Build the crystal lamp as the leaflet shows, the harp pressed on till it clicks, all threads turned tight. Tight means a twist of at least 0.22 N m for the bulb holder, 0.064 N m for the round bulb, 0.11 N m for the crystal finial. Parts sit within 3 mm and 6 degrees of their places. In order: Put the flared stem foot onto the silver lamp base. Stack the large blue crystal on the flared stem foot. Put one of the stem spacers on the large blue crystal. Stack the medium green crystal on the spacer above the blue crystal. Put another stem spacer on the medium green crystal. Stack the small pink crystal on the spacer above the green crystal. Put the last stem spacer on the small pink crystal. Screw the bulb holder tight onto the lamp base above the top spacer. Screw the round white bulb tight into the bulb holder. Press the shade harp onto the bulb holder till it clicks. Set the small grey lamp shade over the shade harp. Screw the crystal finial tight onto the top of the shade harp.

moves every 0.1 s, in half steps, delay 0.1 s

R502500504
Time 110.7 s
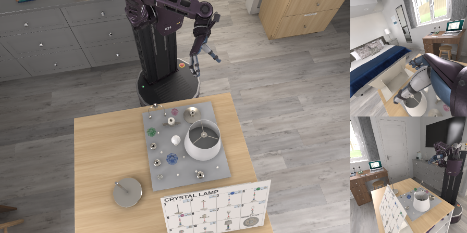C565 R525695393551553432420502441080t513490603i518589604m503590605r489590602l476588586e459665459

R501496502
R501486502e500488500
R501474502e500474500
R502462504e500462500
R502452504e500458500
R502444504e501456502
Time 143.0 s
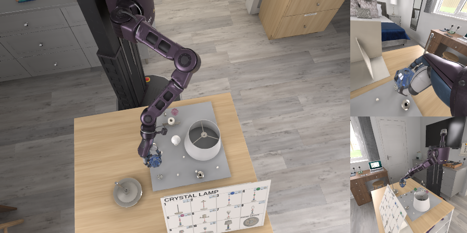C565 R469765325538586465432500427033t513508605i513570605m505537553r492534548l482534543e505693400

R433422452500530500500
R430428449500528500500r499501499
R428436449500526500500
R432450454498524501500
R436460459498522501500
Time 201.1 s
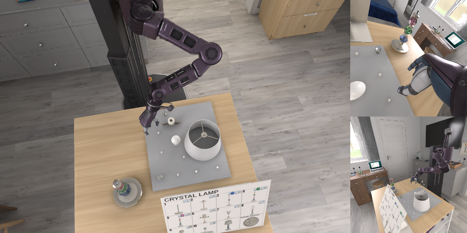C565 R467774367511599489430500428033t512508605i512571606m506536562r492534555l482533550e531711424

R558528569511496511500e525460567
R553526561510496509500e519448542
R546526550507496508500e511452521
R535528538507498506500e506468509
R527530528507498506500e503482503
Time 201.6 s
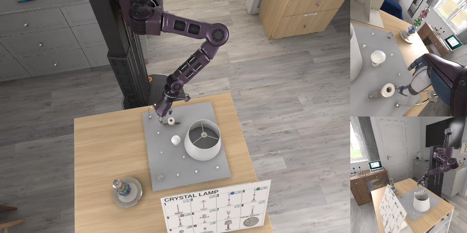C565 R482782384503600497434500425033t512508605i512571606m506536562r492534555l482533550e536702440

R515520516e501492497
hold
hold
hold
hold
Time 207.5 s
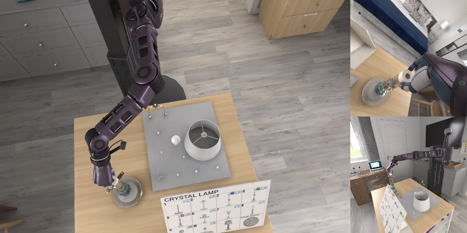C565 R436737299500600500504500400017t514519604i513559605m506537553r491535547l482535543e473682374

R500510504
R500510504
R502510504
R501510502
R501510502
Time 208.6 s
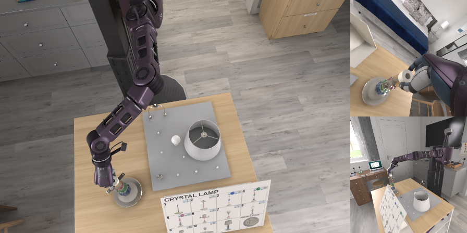C565 R435741299500600500504500400017t514518604i513558605m506537553r491535547l482535543e472684373

R502500504500592500500
R502500504501594502500
R501500502501596502500
R501500502499590503500t502513498i501488497r500501500
R501500502498560501500t501504499i500496499r500501500
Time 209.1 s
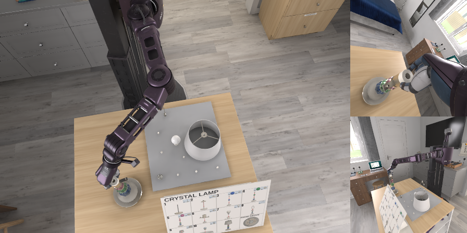C565 R435742299500600501434501425016t512519604i513558605m506537553r491535547l482535543e483690376

R499500503500526500500t501499500i500501500r500499500
Rt501497500i500504500r500499500
R502500504t501497500i500504500
hold
Rm500500501r500500501l500500501
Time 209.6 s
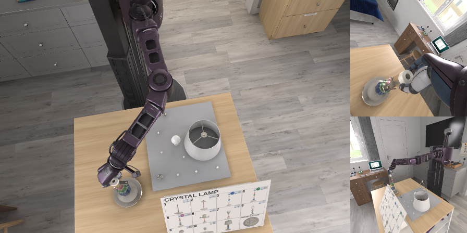C565 R435742299500600500417500445021t512515604i513561605m506537553r491535547l482535542e482694375

Ri500501500m500499505r500500503l501498502
Ri500501500m500500505r500499503l500498504
R501498502500492500500m500500505r500499506l500499503
R501496502500462500500m500500505l500499505
R501496502500428500500
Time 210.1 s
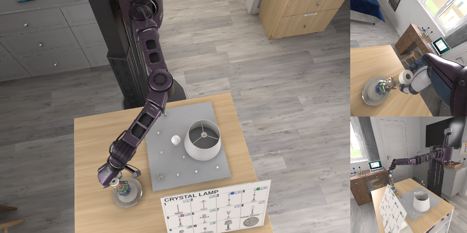C565 R435742299500600501420500440023t512514604i513563605m506537558r492534552l482533546e482694375

R502496504498410501500r500500502e485436495
R500498504498406501500m500500501
R498500505500404500500r500500501
R497498503500396500500
R500498500498390501500t500505500i499496500
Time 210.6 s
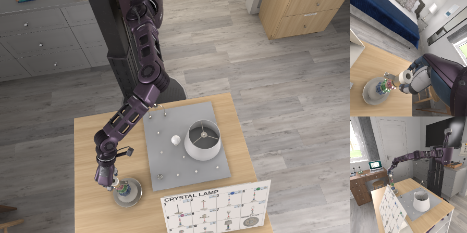C565 R436741299500600501487501401023t512514604i513563605m506537562r492534555l482532549e477682374

R501498502498390501500
R502498504500400500500i500496500
R502498506500436500500t500501500i500499500
R500500506500482500500t500507499i501494499r500500499
R503498503500538500500t500513497i501488497m500500497r500500497l501501498
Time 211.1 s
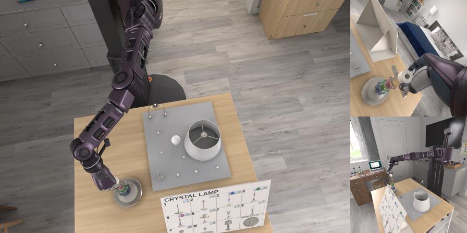C565 R435741299500600499559500419019t513517604i513560605m506537562r492534555l482532550e454688372

R504498505502578499500t501515497i502486497
R505498507502600499500t501515496i502487496
R504498505501608502500t504516496i502486496m500500497r500500498l500500498
R503498503501606502500t505518496i502483495r500500498
R503498503501600502500m500500497r500500498l500500498
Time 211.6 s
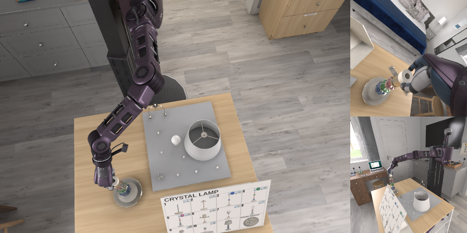C565 R435741299501600500489500401015t511519604i513558605m506537558r492534552l482533547e473682374

R503498503501596502500m500500497r500500498l500501498
R504498500501594502500
R503498501499588503500t504513497i502487497
R503498501499558503500t501505499i500496499m500500501l500499500
R503498501499526503500t501499500i500501500r500500501l500499501
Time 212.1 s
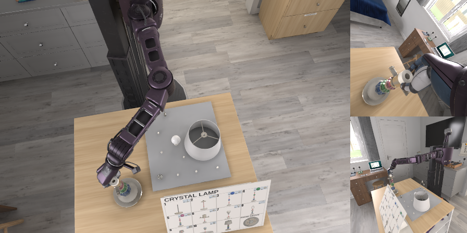C565 R435741299500600500420500440016t511519604i513558605m506537554r492534550l482534545e483692376

R503498501500506500500t501497500i500504500
Rt501497500i500504500
hold
Rt501498500m500500502r500500501l500500501
Ri500501500m500500504r500500503l501499502
Ri500501500m500500505r500500504l501499502
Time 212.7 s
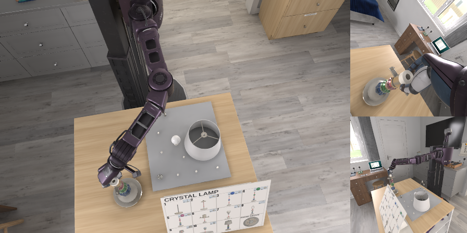C565 R436741299500600500417500444022t511515604i513562605m506537556r492534551l482533546e482693375

Rt501500500i500501500m500500504l501499502
R500498504i500501500
Rm499500502r500500501l500500501
Rr500500501
hold
Rl500501501
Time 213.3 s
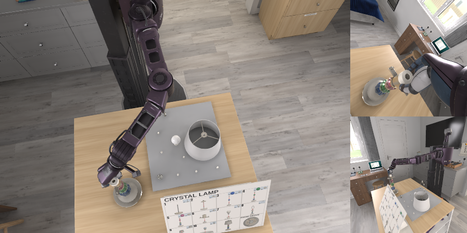C565 R435741299500600500417500444023t512515604i513564605m505536562r492534555l482532549e482693375

R501498502500480500500
R501498502500444500500
R502498504500416500500e494440500
R500498504500408500500
R498500505500406500500
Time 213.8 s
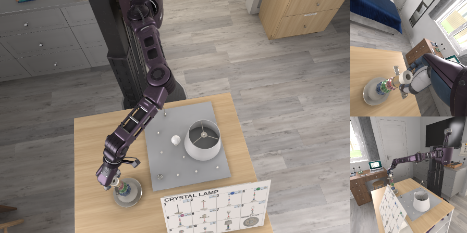C565 R436741299501600500448501415023t512515604i513564605m505537562r492534555l482533550e483687376

R497500503498400501500
R499500503498392501500t500502500i499499500
R501498502498392501500t500505500i499496500
R501498502500392500500i500496500
R500498504500416500500t500499500i500496500
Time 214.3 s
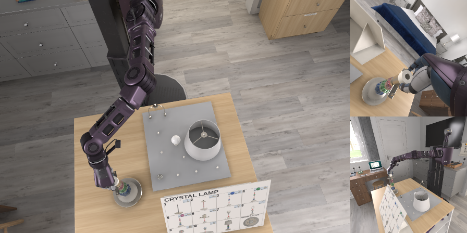C565 R436741299500600500535500406020t512516604i512562605m505536562r492534555l482533550e466682373

R501502508500458500500t500501500i500499500
R502500506500512500500t501505499i501496499m500500499
R504496505500562500500t501513498i501488498m501500498r500500498l500500498
R504496505500596500500t501518496i502482496m501500497
R504498505503608501500t502517496r500500497l501500498
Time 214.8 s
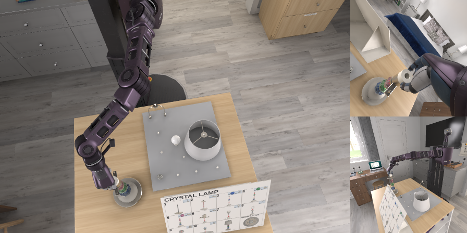C565 R435741299500600500542500409016t512519604i513559605m505536561r492534555l482533549e461684372

R502498506503608501500t503518495i502483495m500500497l501501498e581488513
R502498504501602502500t504518495r500500498
R502498504499598503500i502482495m500500497r500500498l500500498
R503498501499594503500t504518496r500500498l500500498
R503498501501592502500t504517496i502483495m500500498
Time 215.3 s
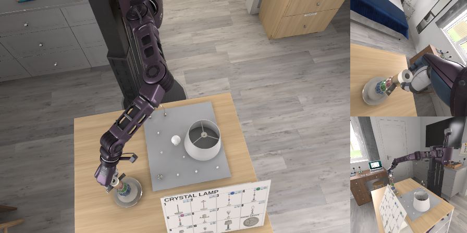C565 R435741299501600500446500416015t511520604i512558605m506536557r492534551l482534546e481683375

R501498502501570502500t502508498i501492498m500500499
R501498502499538503500t501500500i501500500m500500501r500500501l500500501
Rt500498500i500503500
R501498502500502500500t500497500i500505500
Rt501497500
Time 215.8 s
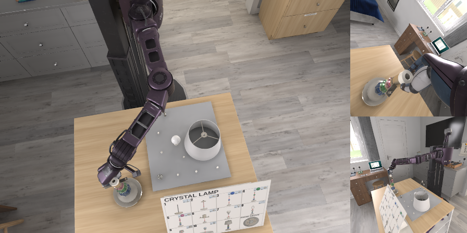C565 R435741299500600500417500444018t510517604i512561605m506536557r492534551l482534546e482693375

hold
Rm500500501r500500501l500500501
R502498504500476500500t501499500m500500503r500500502l500499502
R502498504500440500500m500500504r500500503l500499503
R502498504500416500500t501500500m500500504e486436497
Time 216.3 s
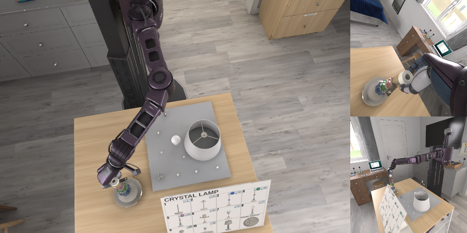C565 R436741299500600500425500434022t511515604i512563605m506536559r492533553l482533547e483692375

R500498504500408500500t501500500
R498500505500406500500r500500501l500500501
R497498503499402503500
R501498502498394501500t500504500i500497500
R501498502498390501500t500505500i500495500
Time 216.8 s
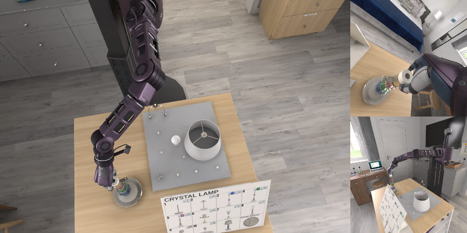C565 R435741299500600501489501401023t512515604i512564605m506536562r492533555l482533549e474679374

R501498502500390500500
R500500504500422500500t500501500i501500500
Rt500507499i501495499
R504500505500524500500t501513497i502488497m500500498r500500498l501501498
R504498505500574500500t501517495i502482495m500500497
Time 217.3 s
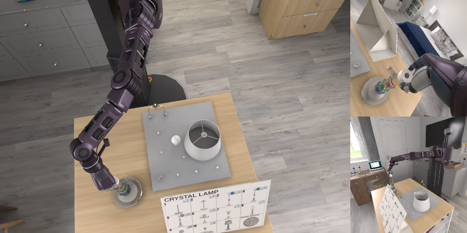C565 R435741299500600500557500418017t512519604i513560605m506536562r492533555l482533550e454687372

R505498507502602499500t502516496r500500497
R505498507503610501500t505517496i502484496m500500497l500500498
R506496504501606502500m500500497r500500498
R506496504499600503500t506516496r500500498l500500498
R505498502498594501500m500500497r500500498l500500498
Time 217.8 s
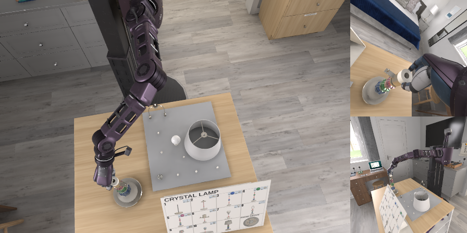C565 R435741299501600500473501404014t510521604i513558605m506536557r492533552l482533546e475679374

R506498500500594500500
R504498500501590502500t505514497i501487497r500500498
R504498500500562504500t502505499i500495499m500500501r500501500
R504498498499528503500t500499500i500501500r500500501l500500501
R504498498500506500500t501498500i501504500
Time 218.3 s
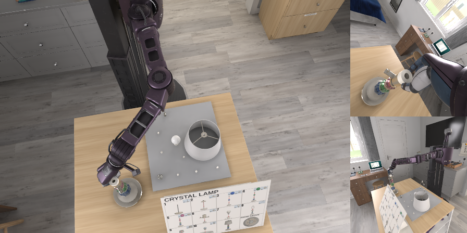C565 R435741300500600500418500443015t508519604i512558605m506536555r492534550l482533545e483691375

Rt502496500i501505500
hold
Ri500501500
R500498504500496500500
R500498504500466500500t501499500m500500502r500500501l500500501
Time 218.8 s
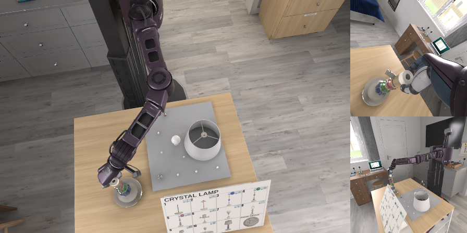C565 R436741299500600500418500443022t510515604i513563605m506537556r492533551l482533546e482692375

R502498504500432500500i500501500m500500503r500500502e498448501
R502496504500414500500t502499500m500500504l500500502
R500498504500408500500m500500504r500500502l500500502
R497500503498404501500t502500500r500500503l500499503
R497500503498398501500
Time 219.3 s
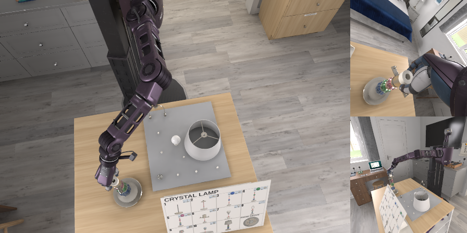C565 R436741299501600501469501405023t511514604i513563605m506536561r492533553l482533548e479680375

R501500502500392500500t501505500i500496500m499500501
R503498501500390500500
R502498504498400501500i499496500
R500500506500436500500t500499500i500498500
R502502506500482500500t499505499i500496499
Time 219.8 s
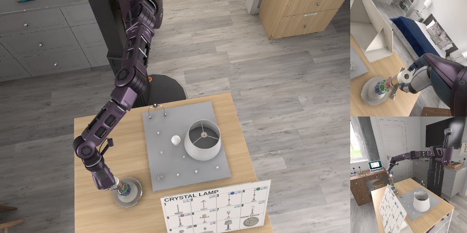C565 R435741299500600500549500413019t514516604i513560605m505536562r492533555l482532550e457684372

R503500503500540500500t500511498i501490498m500500498r500501498l501501498
R504498505500584500500t500509498i501491498m500500497r500500497
R506496509502604499500t501508499i501494499
R505498507503610501500t504509499i501493499m500500497r499500498l500500498
R504498505501604502500t505510498i501490498r500500498
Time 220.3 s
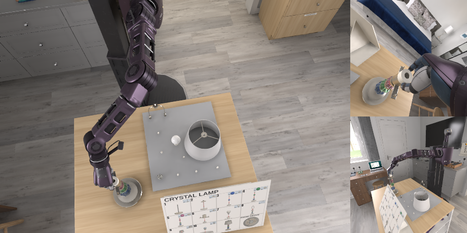C565 R435741299501600500504500400016t510519604i513559605m505536559r492533553l483533548e467679373

R505498502499598503500t505512498i501488497m501500497r500500498l500500498
R505498502501592502500t505514497i502487496r500500498l500500498
R506498500500592500500t505516496i502485496m500500497r500500498
R504498500499584503500t503510498i501491498m500500499
R504498500499552503500t501502500i500498500m500500501r500500501l500500501
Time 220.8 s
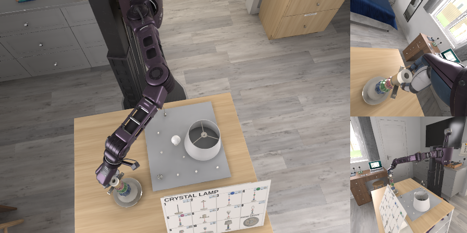C565 R435741300501600500427501432015t511519604i513557605m506536555r492533550l482533545e482686375

Rt500498500i500502500m500500502
Rt501496500i500504500
Rt502497500
hold
Ri500502500m500500501r500500501l500500501
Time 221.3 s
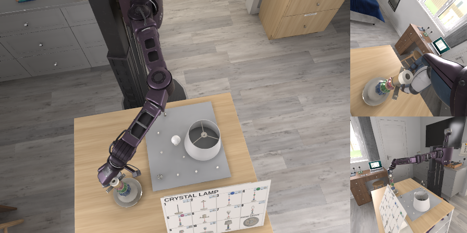C565 R436742299500600500418500443021t510515604i512562605m505536557r492533551l482533546e482691375

R500496504500490500500t501500500m500500503r500500503l501499502
R501498502500458500500m500500504l500499503e498464501
R501498502500428500500t501500500i500501500m500500504r500501503
R500498504500414500500r500500502l500500501
R498498505499410503500t501500500l500500501
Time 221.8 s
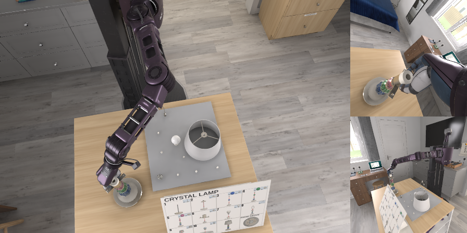C565 R436741299501600500442501419022t512515604i512563605m505536561r492534554l482532549e482684375

R499500503498406501500
R499500503500398500500m500500501
R501500502500392500500t500505500i500496500
R501498502498392501500
R502498504498400501500i500496500
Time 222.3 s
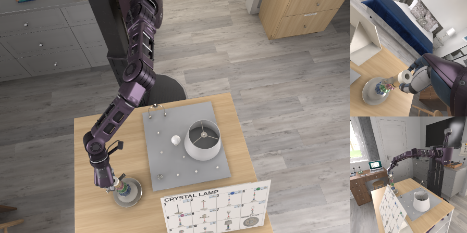C565 R435741299500600500516500401021t512516604i512563605m505536562r492533555l482532550e466677373

R503502507500438500500t500499500i500496500
R503502507502486499500t500504499
R503498503500542500500t501511498i502490498m500500498r500501498l501501498
R503496503501584502500t501513497i502489497m500500497r500500497
R505498507503604501500i502489497
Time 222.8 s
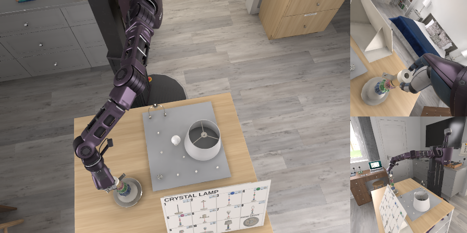C565 R435741299500600499541499409016t512518604i513558605m505536561r492534554l482533549e457683373

R505498507501610502500t503514497i501488497m500500497r500500498l500500498
R504498505501602502500t504515496i501486496m500500497r500500498
R503498503500594500500t505516496i501485496r500500498l500500498
R503496501498590501500m500500497r500500498l500500498
R503496501499590503500r500500498
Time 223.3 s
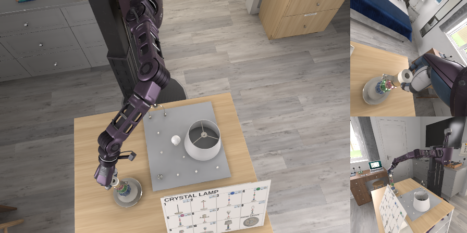C565 R435742299501600500454501411015t511520604i512558605m506536557r492533551l482533546e478678375

R503498501501584502500t504512497i502489497
R503498501501556502500t501504499i501496499m500500501r500500501
Rt500499500i500501500l500500501
Rt501497500i500504500
Rm500500501
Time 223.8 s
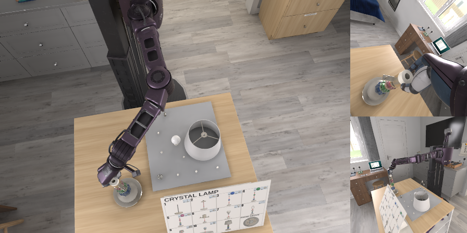C565 R435742299500600500418501443017t510518604i512559605m506536556r492533550l482533545e482690375

Rt501498500
Ri500502500m500500502r500500501l500500501
R499498503500496500500t501499500m500500503r500500503
R501498502500466500500m500500504l500500502
R502498504500432500500i500501501r499501503l500500502e494440502
R502498504498414501500m500501503r499500502l500500503
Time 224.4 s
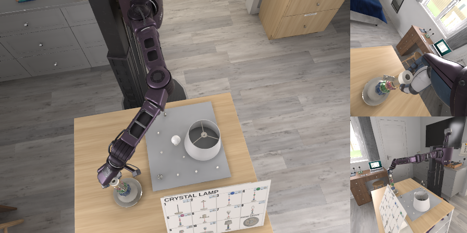C565 R435742299500600501423501436022t512515604i513563605m506536560r492533553l482533547e482689375

R500498504498410501500l500500501
R497500503501410502500r500500501l500500501
R499500503501402502500t501499501
R501500502500394500500t501504501i500494500l501500501
R501498502497390499500
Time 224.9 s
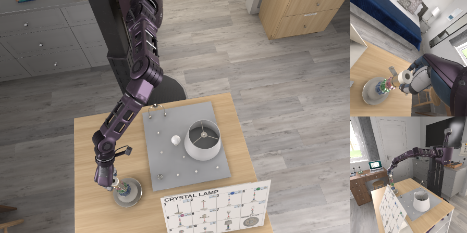C565 R435741299500600501493501400023t512515604i513564606m506537562r492534555l482533549e470675374

R502498504498394501500t500505500i500494500
R503500507500430500500t500504499i501496499
R503502507502476499500t500510498i501489497m500500498r500500498l500500499
R502498506500534500500t501516496i503483495m500500497l500500498
R504496505500578500500t501516496i503482495r500500497
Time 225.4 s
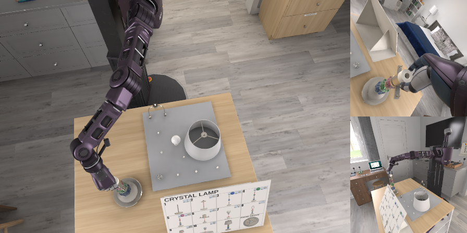C565 R435741299500600500558500418016t513519604i513559605m506537562r492534555l482533550e453685373

R505498507502602499500t501518495i502481494m500500497l501500498
R502498506503608501500t503518495m500500497r500500498l501500498
R502498506501604502500t505517495r500500498
R502498504499596503500m500500497r500500498l500500498
R503498503499590503500
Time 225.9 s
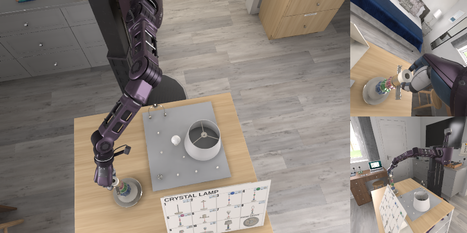C565 R435742299501600501479501402015t511520604i512558605m506537557r492534552l483533547e473675375

R503496501500588500500t503517496i503482495m500500498r500500498l500500498
R503498501500586500500t503515497i503484496m500500498
R501498502501562502500t501506499i501493499m500500499l500500499
R501498502501530502500t501500500i500501500m500500501r500500501l500500501
Rt501498500i499503500
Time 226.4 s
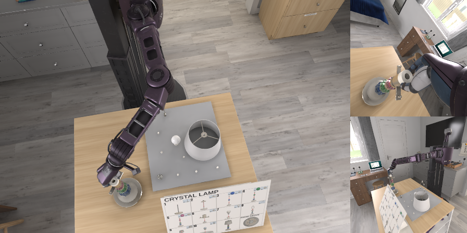C565 R435742299500600500419500441016t511518604i513558605m506537554r492533549l482533544e482689375

Rt502496500i500505500
Ri500504500
Rt501498500
R502498504500498500500m500500503r500500502l500500501
R502498504500470500500i500501500m500500505r500501503l500500502e501474502
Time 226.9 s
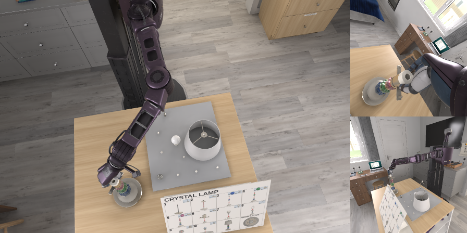C565 R435742299500600500417500444023t512515604i512563605m506537556r492533551l482533546e482690375

R502498504500436500500l500500503
R502498504498416501500m500500504r500500503
R499498503498412501500
R497498503500410500500l500500501
R497500503500404500500
